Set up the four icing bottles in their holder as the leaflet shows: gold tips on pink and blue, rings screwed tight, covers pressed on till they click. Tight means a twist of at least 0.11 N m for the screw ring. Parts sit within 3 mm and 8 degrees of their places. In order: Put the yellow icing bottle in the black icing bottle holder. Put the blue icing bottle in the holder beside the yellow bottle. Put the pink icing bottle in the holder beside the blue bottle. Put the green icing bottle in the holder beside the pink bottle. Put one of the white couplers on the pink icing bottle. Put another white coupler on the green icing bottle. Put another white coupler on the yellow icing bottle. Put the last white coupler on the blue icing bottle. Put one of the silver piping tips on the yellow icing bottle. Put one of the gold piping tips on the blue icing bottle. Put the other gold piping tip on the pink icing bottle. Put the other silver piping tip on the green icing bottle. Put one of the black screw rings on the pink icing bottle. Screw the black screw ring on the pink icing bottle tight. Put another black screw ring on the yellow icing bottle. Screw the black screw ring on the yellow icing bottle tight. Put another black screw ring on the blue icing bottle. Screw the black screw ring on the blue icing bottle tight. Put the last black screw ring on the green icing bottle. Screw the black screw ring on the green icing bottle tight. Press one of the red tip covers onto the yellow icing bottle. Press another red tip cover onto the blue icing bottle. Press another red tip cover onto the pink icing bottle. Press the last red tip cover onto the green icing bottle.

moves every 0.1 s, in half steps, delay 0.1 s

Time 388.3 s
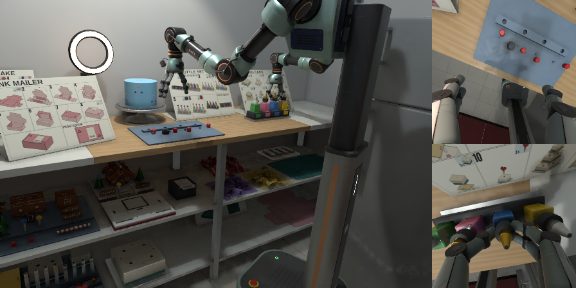C519 R597586739502600500595498532023t500480645i512520646m488520646e639523672 L462562601500600500559500581126t500575645i512426647m488426647e521530554

R502496498500570500500
R502496498500544500500
R501496496500526500500
hold
hold
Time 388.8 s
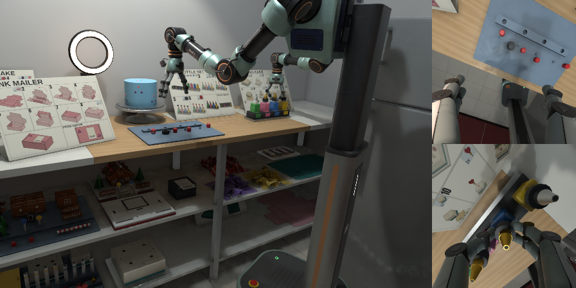C519 R597586740501600498597498475022t500480645i512520646m488520646e639523673 L462562601500600500559500581126t500575645i512426647m488426647e521530554

hold
Rt500514495i500490497m500489497
Rt500501500i500499500m500499500
Rt500499500i500501500m500501500
Rt500498500i500503500m500503500
Rt500497500i500504500m500504500
R502494498t500493500i500508500m500508500
R502484498t500492500
